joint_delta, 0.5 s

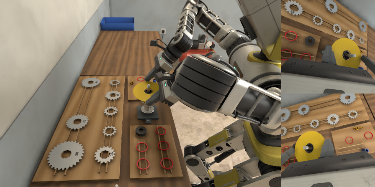R joints 123 34 -111 129 69 -67 88, 435 -74 140, 62 12 -78, 22 -98 2, 0. L joints 122 28 -112 135 64 -74 132, 404 67 119, 65 -6 -76, 23 -94 27, 0. Torso joints 295. Base. Camera 338 640 554, 14 -81 -57, -98 -18 1

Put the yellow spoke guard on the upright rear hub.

R472537499511472547514500 L520461500475541491476500
